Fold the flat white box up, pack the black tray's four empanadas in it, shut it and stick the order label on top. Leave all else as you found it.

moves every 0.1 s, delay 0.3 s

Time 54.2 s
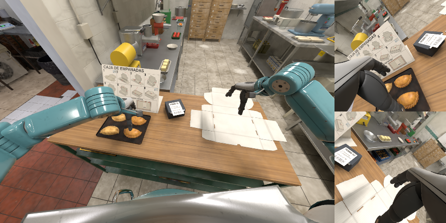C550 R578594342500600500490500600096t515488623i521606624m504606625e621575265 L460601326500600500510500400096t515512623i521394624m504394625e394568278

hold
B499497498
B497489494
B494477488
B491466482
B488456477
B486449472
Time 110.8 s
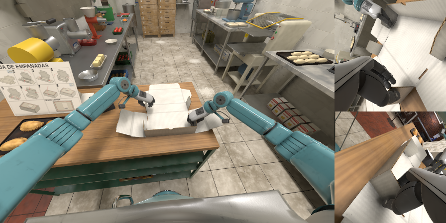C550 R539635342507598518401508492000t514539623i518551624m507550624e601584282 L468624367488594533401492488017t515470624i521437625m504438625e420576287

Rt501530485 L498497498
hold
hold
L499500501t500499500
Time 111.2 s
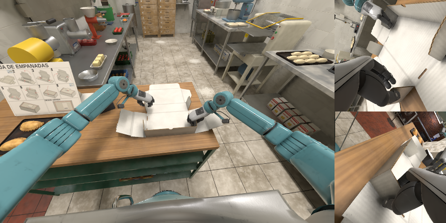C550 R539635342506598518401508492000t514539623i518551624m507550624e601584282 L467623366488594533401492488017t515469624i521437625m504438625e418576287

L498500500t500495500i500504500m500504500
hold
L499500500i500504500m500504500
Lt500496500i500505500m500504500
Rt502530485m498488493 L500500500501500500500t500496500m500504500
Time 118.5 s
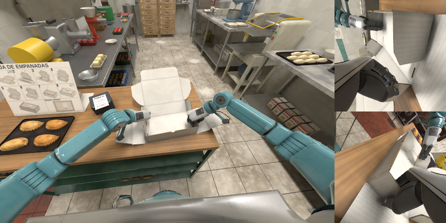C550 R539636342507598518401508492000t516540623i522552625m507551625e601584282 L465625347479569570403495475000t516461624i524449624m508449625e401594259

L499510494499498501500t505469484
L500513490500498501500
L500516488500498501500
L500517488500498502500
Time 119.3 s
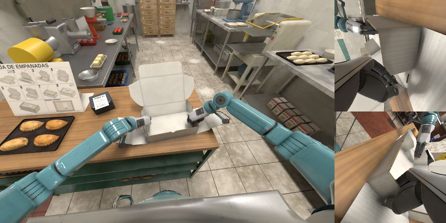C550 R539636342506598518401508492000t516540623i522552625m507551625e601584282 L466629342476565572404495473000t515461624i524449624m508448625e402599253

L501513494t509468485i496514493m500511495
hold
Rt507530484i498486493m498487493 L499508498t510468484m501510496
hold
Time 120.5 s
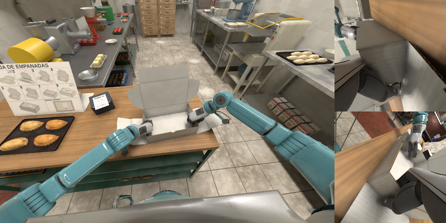C550 R539636342507598518401508491000t516539623i520551625m505551625e601584282 L468634338476562574404496472000t514461624i523450624m503448625e404602248

hold
Rt506530485i499485493
Ri498486494
Ri497488495m501491496 Lt511468484i496516492
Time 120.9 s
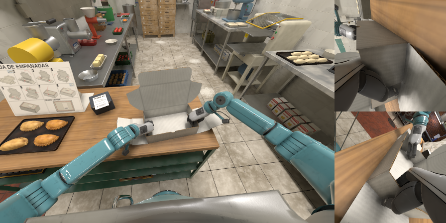C550 R539636342507598519401508492000t517540623i522552625m504552625e601584282 L469635338476567570404495472000t515461624i524450624m503449625e405601250

Rt503523490i496492497m501493497
Rt501508498i500497499m500497499 L498508500501500501500
R500503499t500499500i502499499m500500499 L498508500503500501500
R500494498t500498500i502500500m499501500 L498508500503499501500
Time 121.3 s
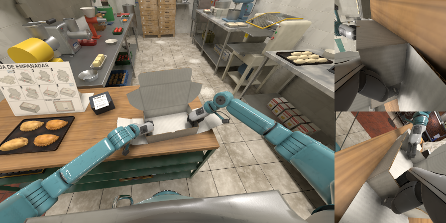C550 R539636342507598519401508492000t518540623i523552625m504552626e601584282 L469635338476567570404495472000t515461624i521449624m503448625e405601250

R500482497t501498499i501501499m500502499
R500467497t501498500i501502500m500502500 Lt504470485m502511494
R499458496t500495500i501508500m500507500
R501456497t498489500i499514500m500513500
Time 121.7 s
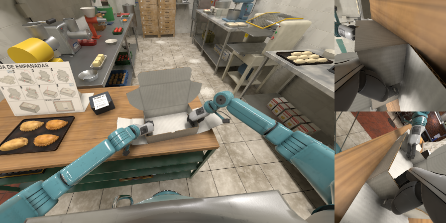C550 R539632341507598518401509492002t518537624i526553625m504553626e602583282 L469635338476565572404495472000t515461624i520449624m503449625e405602249

R505459499501500500500t498485500i498516500m500512499
R519469507506498499500t498482501i497518500m500514500
R533479514511497498500t499481500i497518500m500516500
R542486519514496497500t499481500i497518500m500517501
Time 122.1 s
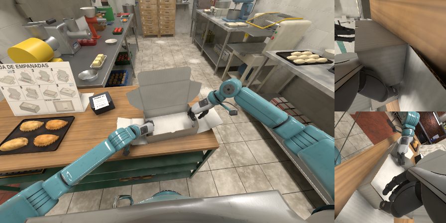C550 R540614340507598519401509492022t517527624i525566625m504564625e606577284 L469635338476565572404495472000t513461624i520449624m501448625e405602249

R545488521515496497500t499481500i498518500m500519501
R546490521515496497500t500485500i499514500m500518500
R546494520513497496500t500492500
R547504517508499496500i500504500
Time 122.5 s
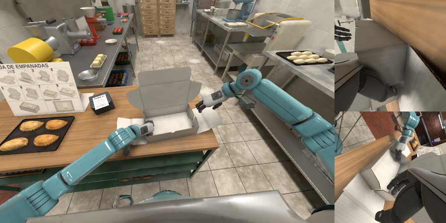C550 R556606348509592538402514489066t515505624i522588625m504584626e614571279 L469635338476565572404495472000t513461624i520449624m501448625e405602249

R547513513504501496500 Lt507470485m504511495
R547518511501502497500
R545518510501502497500
R537515508501501497500
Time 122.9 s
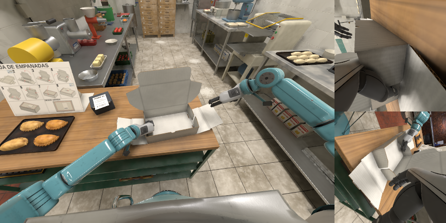C550 R576607355512586550403520489084t515497624i521597625m504596625e620568273 L469635338476565572404495472000t513461624i520449624m502448625e405602249

R526511506500501497500 L496508500
R513506503
Lt508470485m498512493
R500501501
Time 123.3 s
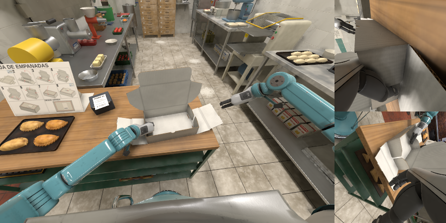C550 R592613359516585550403524491085t515497624i521597625m504596625e621567271 L469635338475565572404495471000t513460624i520449624m507448625e405602249

hold
Lt509470485m503510495
hold
hold
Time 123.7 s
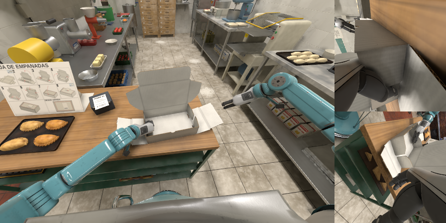C550 R593614359517585550403524491085t515497624i521597625m504596625e621567271 L469635338476565571404495472000t513461624i520449624m501449625e405602249

hold
R499500501
hold
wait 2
R498511501
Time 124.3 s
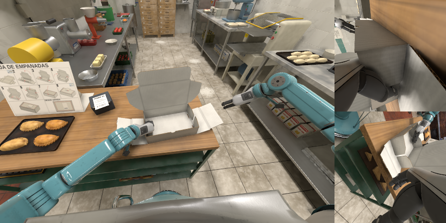C550 R593614359517585550403524491085t515497624i521597625m504596625e621567272 L469635338475565572404495472000t513461624i520449624m502448625e405602249

R496523501
R494531501 Lt510470485i500517491
R491531500500499501500
R484523498500497504500
R478512497499496507500
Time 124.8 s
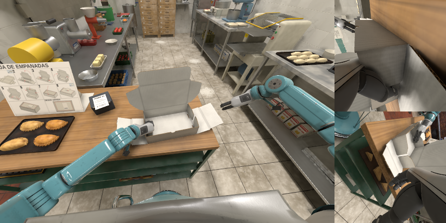C550 R592620359517585550403524491085t515497624i521597625m504596625e619571272 L469635338475565572404495472000t513461624i520449624m502448625e405602249

R476502497498495509500
R473495497497494510500m501504500
R473488498497494511500
R474484498497493512500m501509499 L499506500501500501500
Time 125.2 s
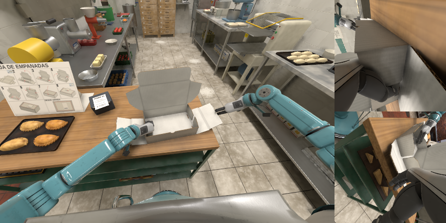C550 R585628358509586550402517487083t515497624i521597625m504593626e616575272 L469635338475565572404495472000t514460624i519448624m502449625e405602249

R476483497497493512500m501509499
R477482498497493511500m501508499
R476484498497493511500
R475486498497493511500e492501509
